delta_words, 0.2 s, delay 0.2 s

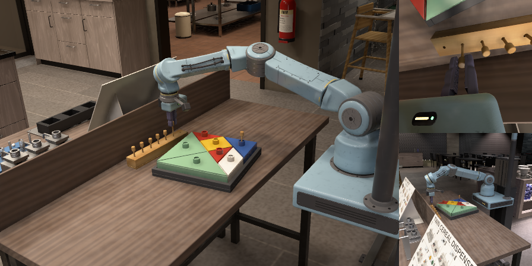R -132 637 1522, 0 100 0, -58 0 -82, 11. Base. Camera 1530, -2 41 91, 100 4 0

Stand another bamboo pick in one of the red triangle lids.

R right 33 up 49 near 12 tipaway 0 close 11 B500500500
